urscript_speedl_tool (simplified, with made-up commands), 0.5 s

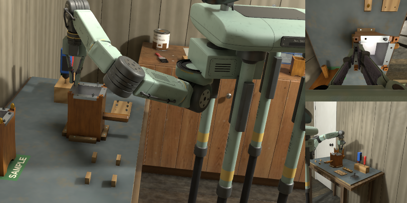R -218 601 1548, 0 100 0, 100 0 -4, 8. Base. Camera 816, 4 39 92, 99 -10 0

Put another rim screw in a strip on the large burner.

speedl(in_tool([0.000, 0.000, 0.016, 0.00, 0.00, 0.00]), a=5)
rq_move(255)
set_base([0.000, 0.000, 0.000])
